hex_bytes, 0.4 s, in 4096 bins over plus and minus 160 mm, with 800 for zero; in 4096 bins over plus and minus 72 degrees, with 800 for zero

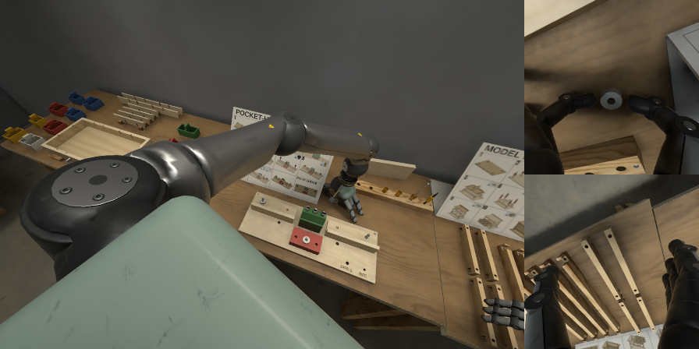R 629 611 -16, 0 100 0, -75 0 66, 126, tips 0 -75 145, 23 74 147, 0 74 147, -23 74 147. L 299 732 416, 0 100 0, -67 0 74, 33, tips 0 26 129, 23 -103 129, 0 -25 131, -23 -103 128. Base. Head 42 53. Camera 732, 0 80 61, 100 0 0

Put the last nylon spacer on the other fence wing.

8008008008008008000008008008008008008008008008008008008008077F97FF800800800CA78007C17FE8008008008008497FB80081F80E800800800800800
